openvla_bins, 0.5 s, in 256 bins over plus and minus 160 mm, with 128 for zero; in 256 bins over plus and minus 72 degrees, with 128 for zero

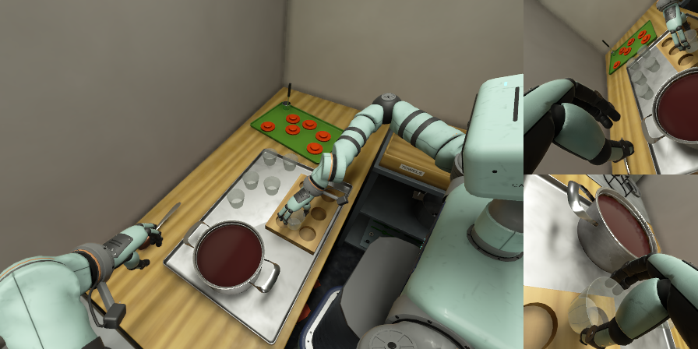R 102 132 768, 1 65 76, -93 28 -23, 54, tips 13 6 105, 18 72 105, 4 72 106. L -217 151 487, 3 50 86, -30 83 -47, 27, tips 12 -19 105, 17 -58 105, 4 -59 105. Base. Camera 772, -2 -65 -76

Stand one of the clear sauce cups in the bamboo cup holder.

160 144 125 127 119 119 125 128 128 128 128 128 128 128 128 128 128 128 128 128 128 128 83 128 128 128 128 128 128 128 128 128 128 128 128
